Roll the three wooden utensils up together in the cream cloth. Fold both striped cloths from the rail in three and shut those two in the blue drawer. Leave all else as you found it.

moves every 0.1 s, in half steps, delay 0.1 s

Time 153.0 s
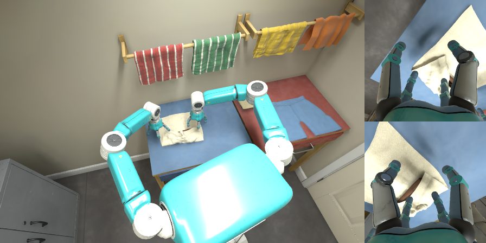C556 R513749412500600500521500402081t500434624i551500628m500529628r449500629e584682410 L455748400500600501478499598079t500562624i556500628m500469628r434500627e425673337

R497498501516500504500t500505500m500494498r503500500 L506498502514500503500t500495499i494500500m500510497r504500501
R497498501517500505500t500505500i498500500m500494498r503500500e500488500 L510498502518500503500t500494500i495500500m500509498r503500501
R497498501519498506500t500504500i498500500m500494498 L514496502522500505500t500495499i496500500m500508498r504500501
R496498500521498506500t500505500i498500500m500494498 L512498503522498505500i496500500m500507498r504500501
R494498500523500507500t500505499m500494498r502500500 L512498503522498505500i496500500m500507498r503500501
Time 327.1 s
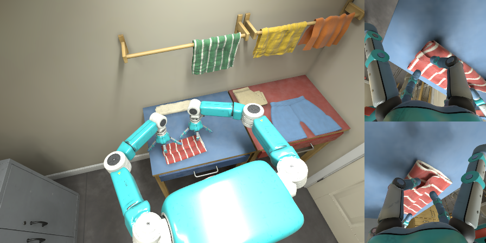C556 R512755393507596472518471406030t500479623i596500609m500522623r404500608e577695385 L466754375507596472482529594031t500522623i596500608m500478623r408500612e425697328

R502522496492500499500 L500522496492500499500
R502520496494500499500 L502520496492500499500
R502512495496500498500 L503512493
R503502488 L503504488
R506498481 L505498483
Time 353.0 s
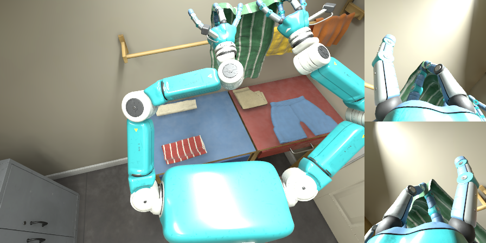C556 R574576412470461587485592536000t500495625i575500622m500504627r425500622e647634341 L523575400485461591508408461000t500506625i575500622m500496627r424500622e463620346

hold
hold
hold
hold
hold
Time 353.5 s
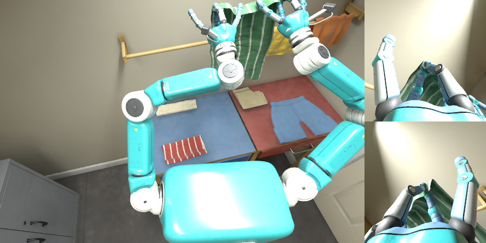C556 R574576412470461587485592536000t500495625i575500622m500504627r425500622e647634341 L523575400485461591508408461000t500506625i575500622m500496627r424500622e463620346

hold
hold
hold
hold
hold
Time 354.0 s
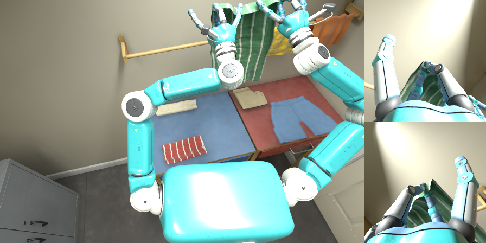C556 R574576412470461587485592536000t500495625i575500622m500504627r425500622e647634341 L523575400485461591508408461000t500506625i575500622m500496627r424500622e463620346

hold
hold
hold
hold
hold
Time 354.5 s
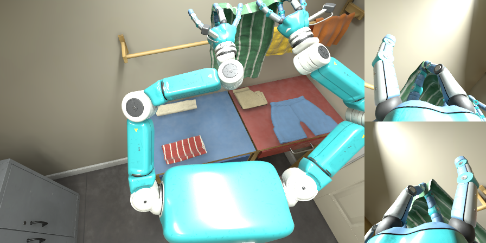C556 R574576412470461587485592536000t500495625i575500622m500504627r425500622e647634341 L523575400485461591508408461000t500506625i575500622m500496627r424500622e463620346

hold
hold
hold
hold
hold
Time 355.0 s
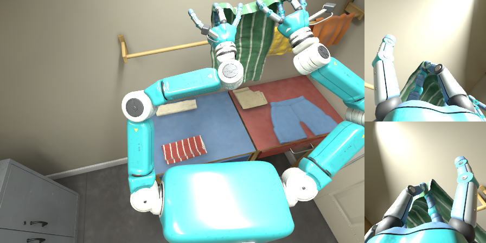C556 R574576412470461587485592536000t500495625i575500622m500504627r425500622e647634341 L523575400485461591508408461000t500506625i575500622m500496627r424500622e463620346

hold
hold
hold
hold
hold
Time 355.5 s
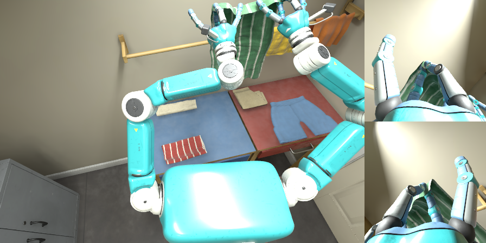C556 R574576412470461587485592536000t500495625i575500622m500504627r425500622e647634341 L523575400485461591508408461000t500506625i575500622m500496627r424500622e463620346

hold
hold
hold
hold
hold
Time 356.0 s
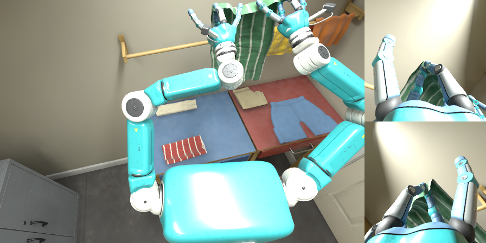C556 R574576412470461587485592536000t500495625i575500622m500504627r425500622e647634341 L523575400485461591508408461000t500506625i575500622m500496627r424500622e463620346

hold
E500503
E495520
E488546
E481566
E481568
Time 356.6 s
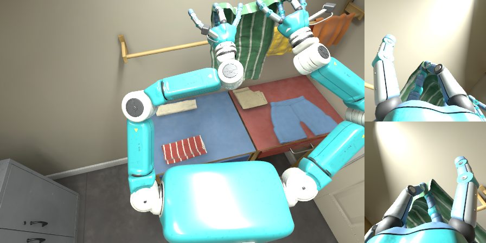C556 R574576412470461587485592536000t500495625i575500622m500504627r425500622e647634341 L523575400485461591508408461000t500506625i575500622m500496627r424500622e463620346

E487548
hold
hold
hold
hold
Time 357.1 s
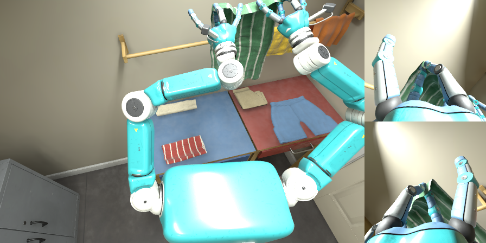C556 R574576412470461587485592536000t500495625i575500622m500504627r425500622e647634341 L523575400485461591508408461000t500506625i575500622m500496627r424500622e463620346

hold
hold
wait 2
R498508502498500498500 L498508502498500500500
R497524506496500496500 L499524506494500499500
R497540512492500497500 L495540513490500499500
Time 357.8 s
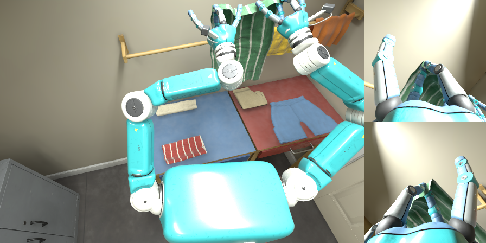C556 R574578412469462587486592536000t500495625i575500622m500504627r425500622e647634341 L523577400485462591508408462000t500506625i575500622m500496627r424500622e463620347

R498552516490500497500 L496552516488500499500
R496560520487500495500 L494562519488500499500e487516515
R494568523485500493500e508512499 L494568521486500497500
R494570521485500493500e508510499 L494570521484500498500
R494570521486500495500e506512503 L494572521484500498500
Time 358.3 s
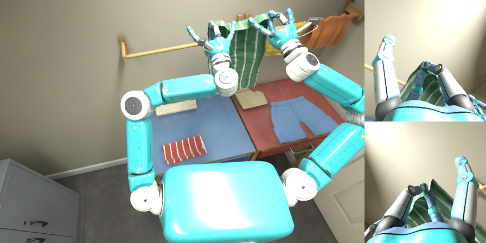C556 R573594417468473591490596525000t500495625i575500622m500504627r425500622e649638341 L522593406485473595506404474000t500506625i575500622m500496627r424500622e460625351

R494572523486500495500 L494570521486500499500
R492570523485500493500 L494572523484498500500
R494570523485502493500 L494572523484500498500
R494572523483500494500 L494572521482500496500
R492574525482500496500 L492572523482500496500
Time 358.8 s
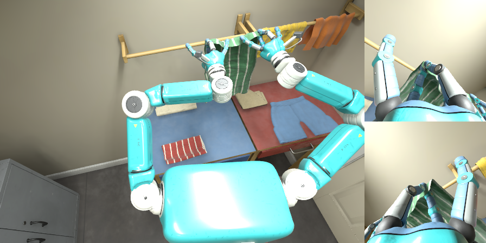C556 R571614424467487594495599512000t500495625i575500622m500504627r425500622e651641343 L520614412484487598505401488000t500506625i575500622m500496627r424500622e458632357

R492574525480500496500 L494574523480500496500
R492576525479500494500 L494576525479500494500
R492576525479500494500 L492576525479500494500
R492574525479500494500 L492574525479500494500
R494570523480500496500 L494572523480500496500
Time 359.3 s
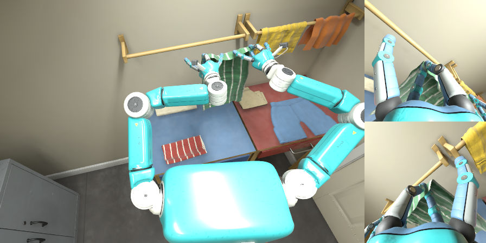C556 R569636431467506594500600493000t500496624i575500622m500504627r425500622e650645347 L518635419484507598500400507000t500506625i575500622m500496627r424500622e456642363

R496566518480500496500 L496568518480500496500
R495562514480500496500 L497564512479500494500
R495556511482500496500e493502509 L497556508481500494500
R497552506484500496500 L497552506484500496500
R498546504486500495500 L498546504486500497500
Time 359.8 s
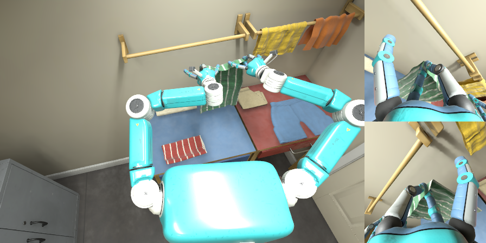C556 R568654436468525591504597475000t500496624i575500622m500504627r425500622e648648351 L517653424485525596495403525000t500506625i575500622m500496627r424500622e454651367

R500544504486500495500 L500544502486500497500
R500542502486500495500 L500542502486500495500
R500540502486500497500 L500538502486500495500
R500536502486500497500 L500536500486500497500
R500534500486500497500 L500534498486500497500
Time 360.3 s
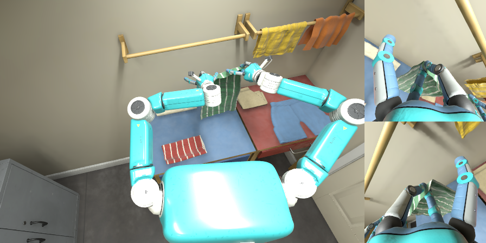C556 R568667437469538587507592462000t500496624i575500622m500504627r425500622e647649353 L517666425486539591492408538000t500506625i575500622m500497627r424500622e454657369

R501532494487500495500 L501534494488500497500
R505532486487500495500 L505532487488500497500
R510530475488500497500 L510530475488500497500
R515528468488500497500 L513528467486500495500
R517526464488500497500 L515526464487500495500
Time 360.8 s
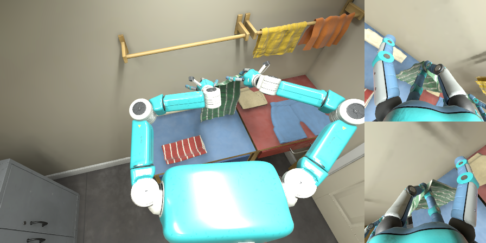C556 R569677434470549582510587451000t500496624i575500622m500504627r425500622e647650353 L519676422487550586490413549000t500506625i575500622m500497627r424500622e454661370

R515528464486500497500 L515526464488500497500e506496499
R515528464486500495500 L513528463486500497500e508486497
R513528465486500495500 L513526463486500497500e506480495
R513528465486500497500 L513528463486500497500e506482495
R515528464486500497500 L515528464487500495500e508482495
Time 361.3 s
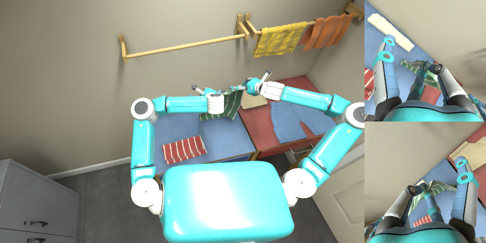C556 R573685425472560575513580441000t500496624i575500622m500504627r425500622e651650349 L522684412489560579487420559000t500506625i575500622m500497627r424500622e456660370

R517528462488500497500 L515528464487500495500e510482495
R515528462487500495500 L513528463486500497500e510494499
R513530463486498495500 L515528462486500497500e510496499
R513530467486498497500 L513530465486500497500e510496499
R513530467486500497500 L513530465486500495500e508498499
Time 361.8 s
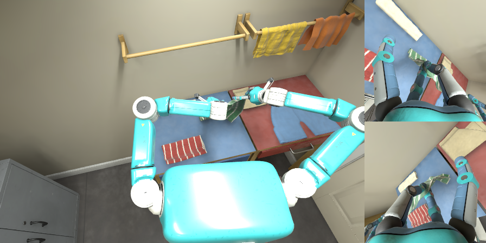C556 R577694415474570566516571431000t500496624i575500622m500504627r425500622e655651345 L526693403491570571484429568000t500506625i575500622m500497627r424500622e458657369

R513528465486500495500 L513530465486500495500e508510503
R511530465486500495500 L511530465486500497500
R511530467486500497500 L511530467486500497500
R511530471488500497500 L511528469488500497500
R510526473490500497500 L509524471488500497500
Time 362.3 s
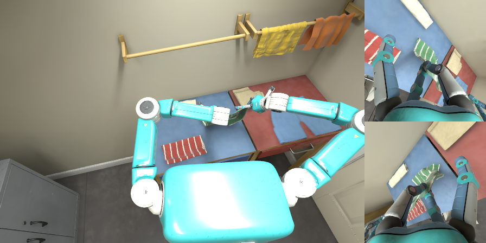C556 R581703406476579557518561423000t500496624i575500622m500504627r425500622e657652343 L529702394493579561482439577000t500506625i575500622m500497627r424500622e461659370

R508518477492500497500 L506518477490500497500
R504512484494500499500 L504512484494500499500
R501506492496500498500 L503506490
hold
hold
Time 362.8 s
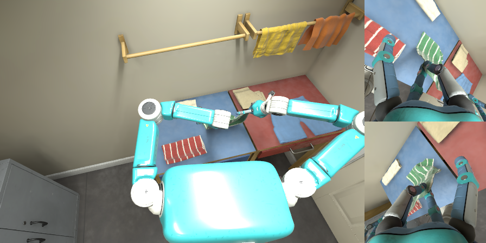C556 R582707402478583552519556419000t500496624i575500622m500504627r425500622e658653342 L531706390495583556482444581000t500506625i575500622m500497627r424500622e462662370

R500496498
hold
hold
hold
R498490504502500502500 L496490504502500500500
R495480511506500501500 L495480511506500499500
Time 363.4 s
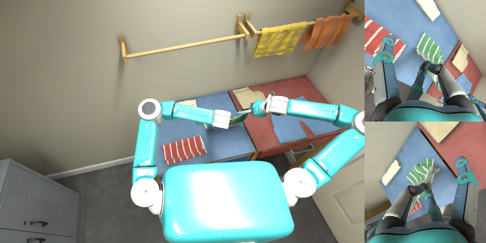C556 R582707402478583552519556419000t500496624i575500622m500504627r425500622e658653342 L531706390494582556482444581000t500506625i575500622m500497627r424500622e462662370

R492470517508500503500 L494470517508500501500
R490464521510500503500e492488503 L490464523510500503500
R488458527512500503500 L489460529513500505500
R487456531514500503500 L487456531514500505500
R487456531516500504500 L485454534516500502500
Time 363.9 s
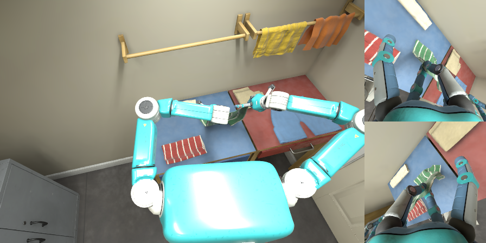C556 R580699408476577559518564425000t500496624i575500622m500504627r425500622e657651343 L528698396493577563483436575000t500506625i575500622m500497627r424500622e460658369

R487454533516500504500 L485456534516500502500
R485456534514500505500 L487458533514500505500
R485458536514500505500 L487458535514500505500
R485458538516500504500 L485460538514500503500
R485460538516500502500 L483460538516500502500
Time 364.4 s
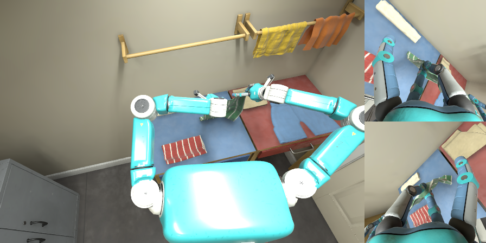C556 R576688418473567569515574434000t500496624i575500622m500504627r425500622e654650346 L524687406490567573485426566000t500506625i575500622m500497627r424500622e458653368

R485462538514500503500 L484462540516500504500
R485462538514500505500 L486462540514500505500
R486462540514502505500 L486462540514500503500
R486462540514502503500 L486462540514500503500
R484462540516500502500e479492516 L484464542514500505500
